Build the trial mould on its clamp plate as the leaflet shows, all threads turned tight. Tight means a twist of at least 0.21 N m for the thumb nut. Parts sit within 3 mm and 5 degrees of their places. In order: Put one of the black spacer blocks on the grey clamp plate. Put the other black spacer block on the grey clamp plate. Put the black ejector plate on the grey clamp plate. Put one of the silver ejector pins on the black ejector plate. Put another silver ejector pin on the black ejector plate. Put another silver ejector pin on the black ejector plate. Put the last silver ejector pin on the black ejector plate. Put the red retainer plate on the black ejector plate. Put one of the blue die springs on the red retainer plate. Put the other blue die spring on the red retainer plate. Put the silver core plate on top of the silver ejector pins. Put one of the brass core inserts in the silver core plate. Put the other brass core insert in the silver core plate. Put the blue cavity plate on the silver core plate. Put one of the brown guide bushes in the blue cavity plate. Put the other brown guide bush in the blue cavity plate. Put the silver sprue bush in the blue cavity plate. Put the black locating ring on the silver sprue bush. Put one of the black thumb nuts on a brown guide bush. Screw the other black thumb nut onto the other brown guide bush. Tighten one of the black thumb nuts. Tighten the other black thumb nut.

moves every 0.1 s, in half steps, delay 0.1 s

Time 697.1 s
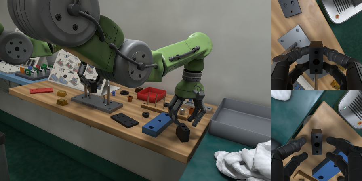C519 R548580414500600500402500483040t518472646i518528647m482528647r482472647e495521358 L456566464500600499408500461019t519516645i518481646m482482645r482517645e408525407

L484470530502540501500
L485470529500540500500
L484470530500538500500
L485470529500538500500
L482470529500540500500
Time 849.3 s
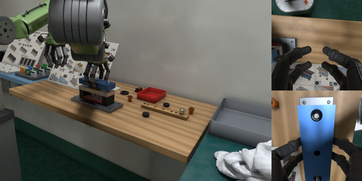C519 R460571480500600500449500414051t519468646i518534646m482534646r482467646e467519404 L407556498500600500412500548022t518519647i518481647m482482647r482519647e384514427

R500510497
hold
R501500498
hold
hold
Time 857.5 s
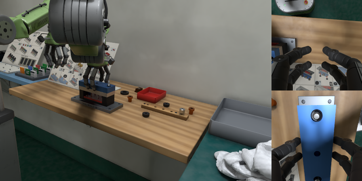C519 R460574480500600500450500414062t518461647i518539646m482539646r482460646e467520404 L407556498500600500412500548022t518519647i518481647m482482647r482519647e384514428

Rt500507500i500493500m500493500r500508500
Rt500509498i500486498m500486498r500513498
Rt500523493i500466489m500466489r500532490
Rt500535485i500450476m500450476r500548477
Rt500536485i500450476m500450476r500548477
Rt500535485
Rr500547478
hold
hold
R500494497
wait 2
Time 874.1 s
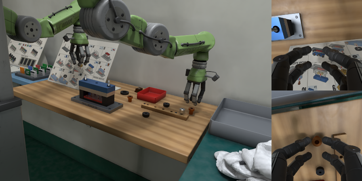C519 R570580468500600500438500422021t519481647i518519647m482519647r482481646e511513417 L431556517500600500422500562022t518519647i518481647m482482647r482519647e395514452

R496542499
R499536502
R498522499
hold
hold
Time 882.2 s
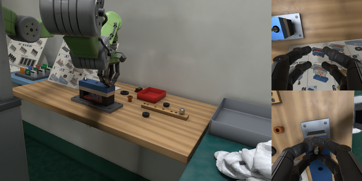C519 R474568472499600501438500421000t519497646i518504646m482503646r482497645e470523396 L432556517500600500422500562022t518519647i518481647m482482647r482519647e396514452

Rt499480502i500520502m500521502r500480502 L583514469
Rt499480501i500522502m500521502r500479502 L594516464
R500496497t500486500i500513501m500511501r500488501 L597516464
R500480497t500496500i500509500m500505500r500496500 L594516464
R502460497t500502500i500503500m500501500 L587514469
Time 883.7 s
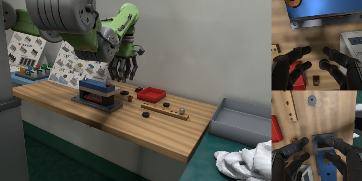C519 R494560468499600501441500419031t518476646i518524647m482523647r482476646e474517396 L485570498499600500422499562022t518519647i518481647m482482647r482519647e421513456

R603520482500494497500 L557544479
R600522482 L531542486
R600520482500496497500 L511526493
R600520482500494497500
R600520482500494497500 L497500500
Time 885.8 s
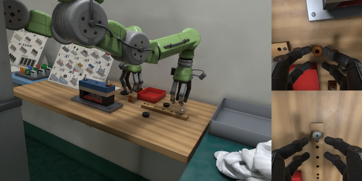C519 R552578459499600500449500414031t518476646i518524647m482523647r482476646e496519406 L499580494500600500422500562022t518519647i518481647m482482647r482519647e431514457

L497518500
L498536503
L496544502
L497536500501498498500
L496524499
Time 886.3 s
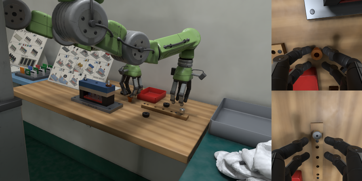C519 R552578459499600500449500414031t518476646i518524647m482523647r482476646e496519406 L499587494499600500422500562022t518519647i518481647m482482647r482519647e431515458

L497506500501500498500
L498498499
L498498499
Lt500497500i500503500m500503500r500497500
Lt500495500i500505500m500505500r500494500
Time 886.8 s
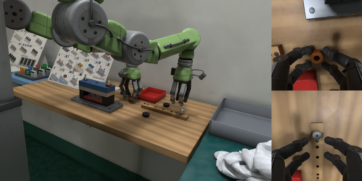C519 R552578459499600500449500414031t518476646i518524647m482523647r482476646e496519406 L499589494500600500422500562022t518519647i518481647m482482647r482519647e431516458

Lt500495500m500505500
Lt500495500i500505500m500505500r500494500
Lt500495500i500505500m500505500r500494500
Lt500495500i500505500m500505500r500494500
Lt500495500i500505500m500506500r500494500
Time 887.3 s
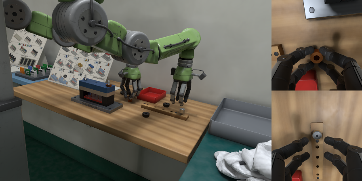C519 R552578459499600500449500414031t518476646i518524647m482523647r482476646e496519406 L499589494500600500422500562008t518511647i518488647m482488647r482511647e431516458

Lt500495500i500505500m500506500r500494500
Lt500499500i500506500m500506500
Lt500496498i500506497m500506497r500494497
Lt500493496i500511494m500511493r500489493
Lt500489494i500515491m500516490r500483490
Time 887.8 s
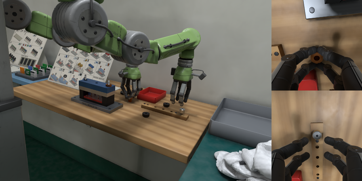C519 R552578459499600500449500414031t518476646i518524647m482523647r482476646e496519406 L499589494500600500422500562000t518507646i518494646m482493647r482506647e431516458

Lt500488495i500516492m500517491r500482491
Li500515493
L497492498m500516493
L496474499
L488452499t499493497i500510496m500511495r500488494
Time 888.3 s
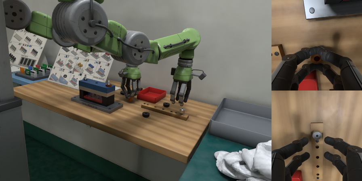C519 R552578459499600500449500414031t518476646i518524647m482523647r482476646e496519406 L499588494500600500422500562000t519504645i518497644m482497645r482503645e431516458

L464436497t499495498i500507497m500509496r500490496
L439428493t499494497i500508496m500510495r500489495
L418430491t500493496i500510495m500512494r500487494
L408434491t500492495i500512494m500514493r500486492
L404440493t499491496r500485492
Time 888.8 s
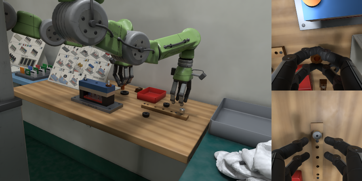C519 R552578459499600500449500414031t518476646i518524647m482523647r482476646e496519406 L486572493501600501422500562000t519504645i518497645m482497645r482503646e421516454

L409446492
R498500499 L429458493
L448470495
L462478496i500513494m500515493
L465482496
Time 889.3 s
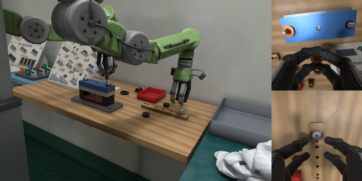C519 R552578459499600500449500414031t518476646i518524647m482523647r482476646e496519406 L468561492501600501422500562000t519504646i518498645m482497645r482502646e406514448

L454474494e473496486
L441466494e465494483
L444466494t500490495i500513493e470492484
L452474496r500484492e477494487
L460480496e480500490
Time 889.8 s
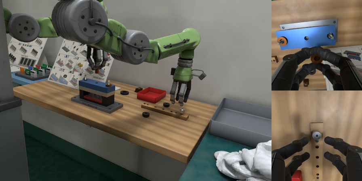C519 R552578459499600500449500414031t518476646i518524647m482523647r482476646e496518406 L456554491501600501422500562000t519504646i518498645m482497646r482503646e399513444

L460480496t499490495e479500488
L454486494r500485492e475502483
L449494493
L461516495
L480532497
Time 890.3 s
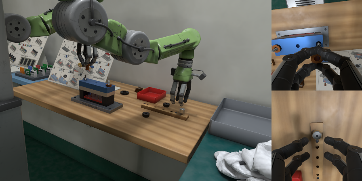C519 R552578459499600500449500414031t518476646i518524647m482523647r482476646e496519406 L445551490501600501422500562000t519504646i518498645m482497646r482503646e392513440

L494528498
L500512500
Lt499492496i500510495m500512494r500487493
L498498499t499493497i500508497m500510496r500489495
Li500508496m500510495
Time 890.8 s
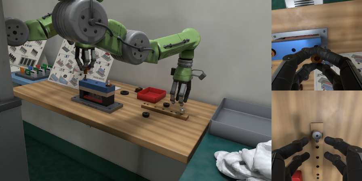C519 R552578459499600500449500414031t518476646i518524647m482523647r482476646e496519406 L444556490500600500422500562000t519504646i518498645m482497646r482503646e391516439

Lr500490495
Lt499495498i500507497m500508496r500492496
L497498498
hold
Li500506498m500507497r500492496
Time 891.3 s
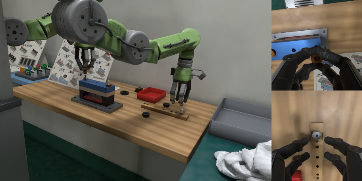C519 R552578459499600500449500414031t518476646i518524647m482523647r482476646e496519406 L444556490500600500422500562000t519503646i518497645m482497646r482503646e391516438

Lr500493496
Lt499496498
L500502497503500502500i500505497m500506497r500494497
L502504497508500506500
L502508497508500506500
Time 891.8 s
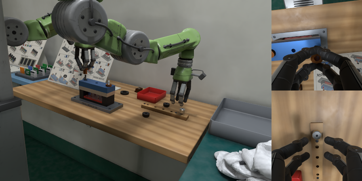C519 R552578459499600500449500414031t518476646i518524647m482523647r482476646e496519406 L444556489499600502422498562000t519503646i518497646m482497646r482503646e391516438

L500514497t499495498i500507497m500508497r500491496
L498518499502500501500
L498522499e500506500
L498522499t499496498i500505498m500506497r500493497e498502499
L497518498t499497498i500504498r500494497
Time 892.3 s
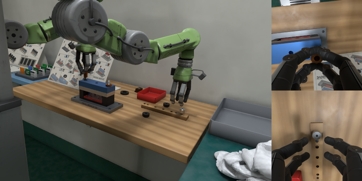C519 R552578459499600500449500414031t518476646i518524647m482523647r482476646e496519406 L444560489496600505422494562000t519503646i518497646m482497646r482503646e391518438

L497510498
L497506498t499496498i500506497m500507497r500493496
L498506499t499493497i500510496m500510496r500489495
L498508499t499491496i500512494m500512494r500487493
L498506499t499492496r500487494
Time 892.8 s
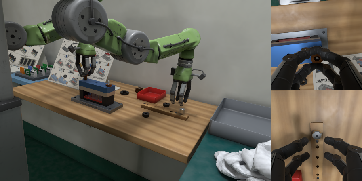C519 R552578459499600500449500414031t518476646i518524647m482523647r482476646e496518406 L444563489496600505422494562000t519503646i518497646m482498646r482503646e390519437

Lt499494497i500508496m500509496r500490496
Lr500490495
Lr500490495
Lm500508496
L498502499
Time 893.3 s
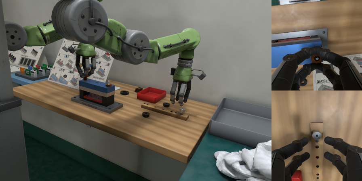C519 R552578459499600500449500414031t518476646i518524647m482523647r482476646e496518406 L444564489496600505422494562000t519503646i518497646m482497646r482503646e390520437

L498508499
L498514499i500509496m500509495
L498514499r500490495
L498512499m500510495
L498506499t499493497r500489495
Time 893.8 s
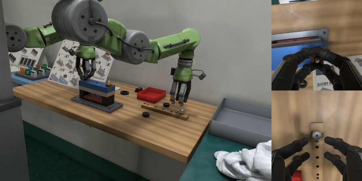C519 R552578459499600500449500414031t518476646i518524647m482523647r482476646e496518406 L444567489496600505422494562000t519503646i518497646m482497646r482503646e390521437

L498502499
hold
L498500499t499495497i500508496m500508496r500491495
Li500507497m500507497r500492496
Lm500508497r500491496
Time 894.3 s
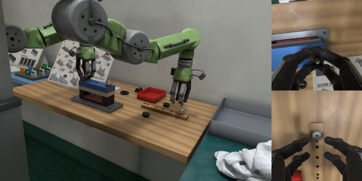C519 R552578459499600500449500414031t518476646i518524647m482523647r482476646e496518406 L444568489496600505422494562000t519503646i518497646m482497646r482503646e390522437

Lt499492496i500511494m500512494r500487493
R498500499 Li500512494
R498514499 Lt499496497i500507496m500507496r500492495
R498532496 Lt499505500i500496500m500496499r500503499
R498540496 Lt499512501i500488501m500488501r500511501
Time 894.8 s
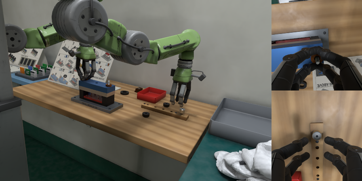C519 R552580459499600500449500414031t518476646i518524647m482523647r482476646e496519406 L444568489496600505422494562000t519503646i518497645m482498646r482503646e390522437

R498538499501502498500 Lt499513501i500486501m500486501r500513501
R498522499 Lt500512501i500486502m500486502r500513501
R498508499 L497498498t500504500i500489501m500492501r500506500
L497486498i500491501m500494501r500502500
L498472499t500498500i500494501r500499500
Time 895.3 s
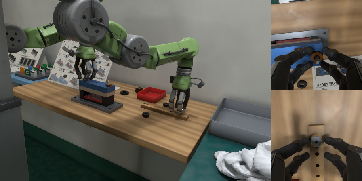C519 R552587458500600500448500414031t518476646i518524647m482523647r482476646e495522406 L444567489496600505422494562019t518518647i518483646m482483647r482517646e390521437

L500462500i500500501m500501500
L498462499i500504500
L498474499i500505500m500503500
hold
hold
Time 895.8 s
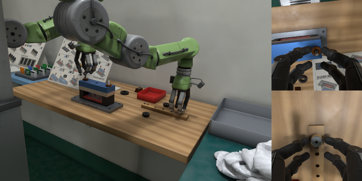C519 R552587458500600500448500414031t518476646i518524647m482523647r482476646e495522406 L444560489496600505422494562017t518516647i518483647m482483647r482516646e390517438

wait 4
L498500499
hold
hold
Rt500502500i500498500m500498500r500502500
Rt500505500i500495500m500495500r500505500
hold
Rt500505500i500495500m500495500r500505500
Rt500505500i500495500m500495500r500505500
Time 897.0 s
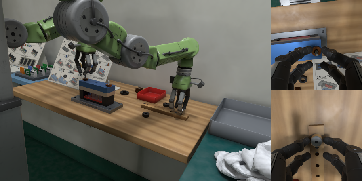C519 R552587458500600500448500414024t518480646i518520647m482520647r482480647e495522406 L444560489496600505422494562016t518516647i518484647m482484647r482516646e390517438

Rt501500500i500499500m500495500r500505500
Rt500499500m500495500r500505500
Rm500495500r500505500
Rm500495500r500505500
Rm500495500r500505500
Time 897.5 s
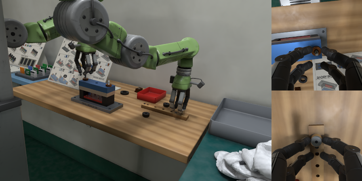C519 R552587458500600500448500414023t518480647i518519647m482513647r482486647e495522406 L444560489496600505422494562016t518516647i518484647m482484647r482516646e390517438

Rm500495500r500505500
Rm500495500r500505500
Rm500495500r500505500
Rt500504499i500494498m500496498r500504498
Rt500510497i500486495m500488494r500512494
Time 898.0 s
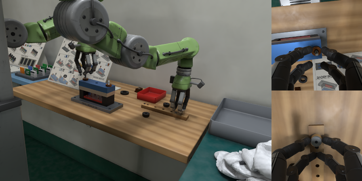C519 R552587458500600500448500414023t518480647i518519647m482507647r482493647e495522406 L444560489496600505422494562016t518516647i518484647m482484647r482516646e390517438

Rt500516494i500478491m500480489r500519489
Rt500517493i500477490m500479488r500521488 L497498500
Rt500517493i500477490m500479488 L495486509
R498494499i500477490 L491472521
R498486499t500512496i500483494m500485493r500515493 L486472547498500499500
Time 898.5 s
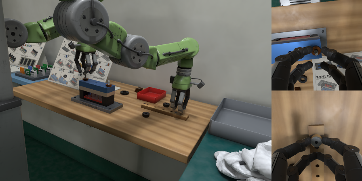C519 R552587458500600500448500414018t518483646i518517646m482505646r482494645e495522406 L444559490496600505422494562016t518516647i518484647m482484647r482516646e391517438

R497476500t500507497i500489496m500491496r500509496 L482480572
R497464500 L477492591497500498500
R492454501t500508497i500488496m500490495r500510495 L474500599497500498500
R469452507t500510496i500485495m500487494r500513494 L472504597498500496500
R440452514t500512496i500483494m500485493r500515493 L474502591498500496500
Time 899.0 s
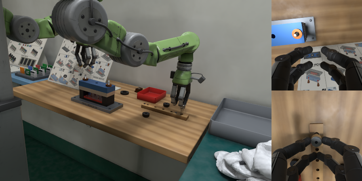C519 R552580458500600501448500414019t518482646i518517646m482505646r482494646e495520406 L440555509498600502422497562016t518516647i518484647m482484647r482516646e397514448

R414454519t500514495i500481492m500483491r500517491 L476502576
R399458522t500515494i500479491m500481490r500519490 L481502556500500497500
R392464525t500517493i500477489m500479488r500521488 L489500530
R392466525 L497498510
R393466526i500477490 L500498500
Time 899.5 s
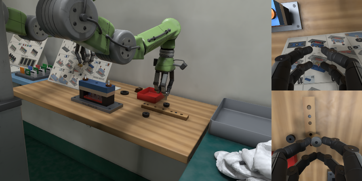C519 R531569464501600501448501414018t518483646i518517646m482505646r482494646e485519402 L435556526500600499421501562016t518516647i518484647m482484647r482516646e400513461

R393466526
R392466527
R391468526
R391466526
R392466525
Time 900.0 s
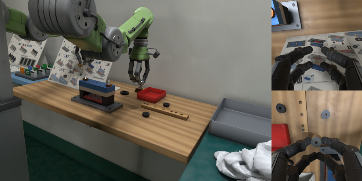C519 R504561471501600500448501414018t518483646i518516646m482505646r482495645e476517400 L435556526500600500422500562016t518516647i518484647m482484647r482516646e400514461

R393466526
R396468525
R409472522
R426478516
R449486511
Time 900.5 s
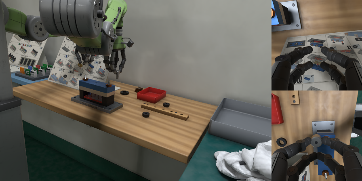C519 R477553477501600500448501414018t518483646i518516646m482505646r482495645e471514404 L435556526500600500422500562016t518516647i518484647m482484647r482516646e400514461

R465494506
R464498507
R454500510
R455500508
R464500507e490496510
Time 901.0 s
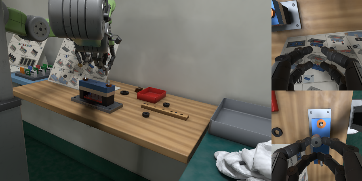C519 R465552480500600500448500414018t518483646i518516646m482505646r482495645e468513407 L435556526500600500422500562016t518516647i518484647m482484647r482516646e400514461

R464510507e490498510
R458522508e489506511
R468538505e491518505
R483544502
R496532499
